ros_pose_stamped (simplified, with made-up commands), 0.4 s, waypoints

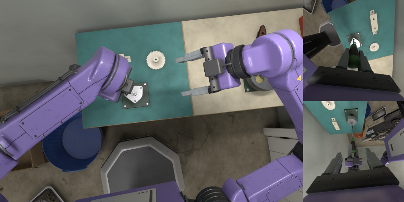R 419 -226 326, 6 73 -68, -100 0 -9, 70. L 439 -56 233, -1 0 -100, 84 -54 -1, 29. Camera 320 -127 930, 9 -1 -100, -19 -98 -1
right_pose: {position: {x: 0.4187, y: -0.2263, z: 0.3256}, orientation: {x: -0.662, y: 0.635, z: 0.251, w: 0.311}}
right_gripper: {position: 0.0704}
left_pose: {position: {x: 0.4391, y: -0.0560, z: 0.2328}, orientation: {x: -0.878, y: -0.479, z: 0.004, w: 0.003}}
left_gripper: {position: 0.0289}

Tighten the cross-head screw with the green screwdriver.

right_pose: {position: {x: 0.4192, y: -0.2256, z: 0.3265}, orientation: {x: -0.662, y: 0.634, z: 0.251, w: 0.311}}
left_pose: {position: {x: 0.4391, y: -0.0559, z: 0.2308}, orientation: {x: -0.567, y: -0.823, z: 0.004, w: 0.001}}
left_gripper: {position: 0.0191}
